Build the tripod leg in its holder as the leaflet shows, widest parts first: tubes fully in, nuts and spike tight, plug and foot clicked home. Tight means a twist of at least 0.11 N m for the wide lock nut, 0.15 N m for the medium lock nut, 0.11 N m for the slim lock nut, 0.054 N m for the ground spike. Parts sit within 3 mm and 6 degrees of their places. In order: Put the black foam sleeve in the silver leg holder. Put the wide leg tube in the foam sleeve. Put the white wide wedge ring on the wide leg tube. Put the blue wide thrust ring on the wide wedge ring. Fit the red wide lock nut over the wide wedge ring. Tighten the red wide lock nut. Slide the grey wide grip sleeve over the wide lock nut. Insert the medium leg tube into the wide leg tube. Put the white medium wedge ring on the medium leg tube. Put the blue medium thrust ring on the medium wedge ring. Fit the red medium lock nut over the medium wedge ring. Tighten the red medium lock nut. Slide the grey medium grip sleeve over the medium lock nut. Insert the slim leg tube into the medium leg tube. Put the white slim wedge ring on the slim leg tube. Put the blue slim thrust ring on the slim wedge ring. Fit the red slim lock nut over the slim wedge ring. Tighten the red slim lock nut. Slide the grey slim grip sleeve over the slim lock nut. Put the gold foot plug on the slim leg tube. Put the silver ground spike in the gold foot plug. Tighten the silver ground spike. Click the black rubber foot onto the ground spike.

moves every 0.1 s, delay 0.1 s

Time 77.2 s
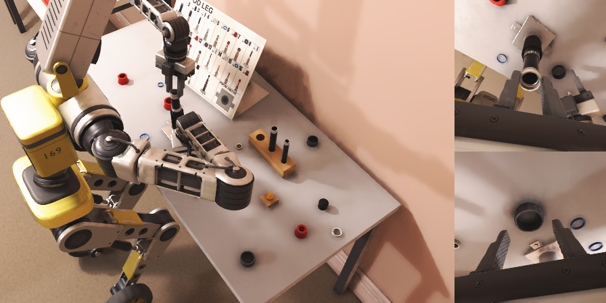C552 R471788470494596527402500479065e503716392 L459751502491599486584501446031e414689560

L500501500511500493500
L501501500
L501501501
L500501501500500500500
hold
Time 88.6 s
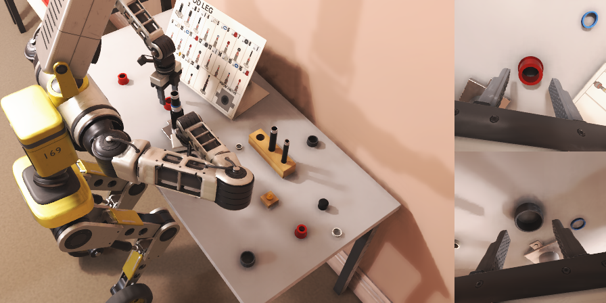C552 R471788470494596527402500479065e503716392 L449787533499600499554501584060e401695572

hold
hold
hold
L500507500
L500515500
L500518500
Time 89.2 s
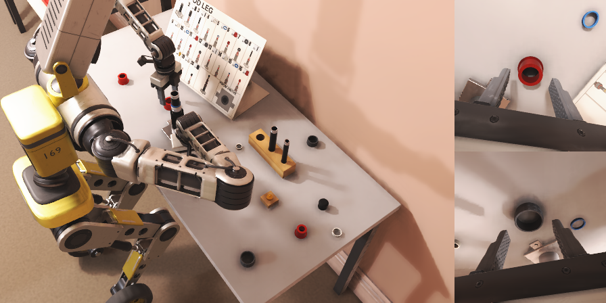C552 R471788470494596527402500479065e503716392 L449788533500600499554501584060e400698573

L500517500
L500511500
L500505500500500500460e499506502
L500501500500500500460e498505502
L500500500500500500461e499503501
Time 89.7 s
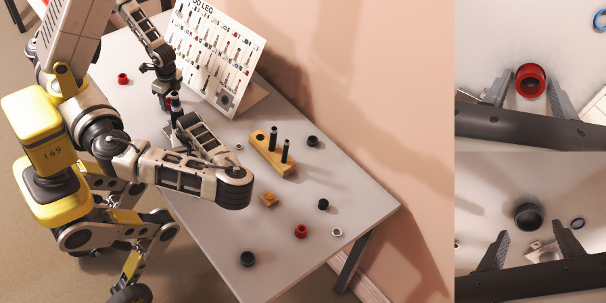C552 R471788470494596527402500479065e503716392 L449795533499600499554501584039e402702573

hold
hold
hold
L500497500500498500500
L500484500500489500500
L501470499500478500500
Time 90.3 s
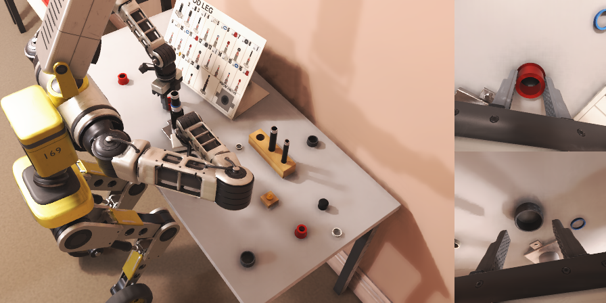C552 R471788470494596527402500479065e503716392 L449795533499600499553501585038e402703573

L502457496500464500500
L502451493500453501500e492470494
L503451489500448501500
L504454486501446501500
L506457483501446500500
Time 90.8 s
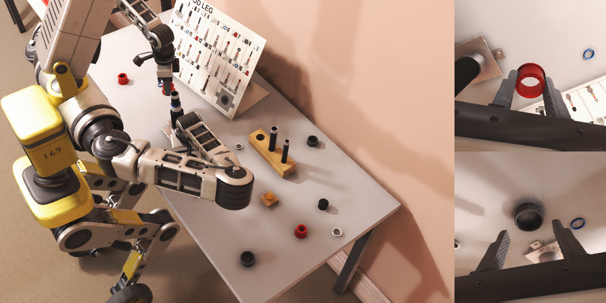C552 R471788470494596527402500479065e503716392 L450773530500600499486501599038e397690571

L507459481500446500500e502469482
L507461477500446500500e504468477
L509462474500446500500e505468474
L510463470500446500500e507469470
L511465468500447500500e508469466
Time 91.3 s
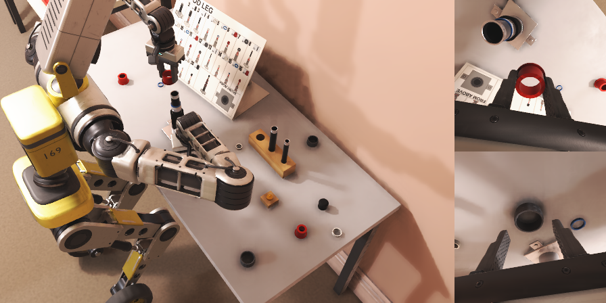C552 R471788470494596527402500479065e503716392 L454750519501600500408501540038e399673560

L511473467500454500500e509474464
L510483468499462500500
L507498478499474500500
L503510490499485500500
L501511497500493500500
